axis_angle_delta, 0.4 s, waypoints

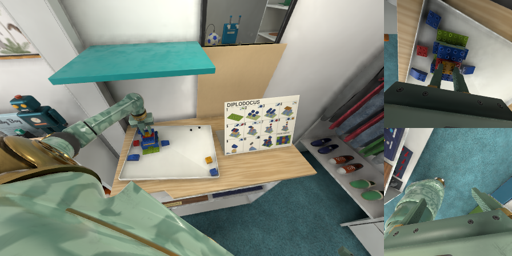R 246 -329 -4, 0 0 -100, 0 -100 0, 110. L 388 503 100, 1 -1 -100, 69 -72 1, 24. Base. Head 31 47. Camera 111 41 647, 58 35 -73, 51 -86 0

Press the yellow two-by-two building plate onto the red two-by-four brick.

right position: 0.0 0.0 0.0
left position: 0.0 0.0 -1.0; gripper: 0.0
base: 0.0 0.0 0.0
head: -0.1 0.0
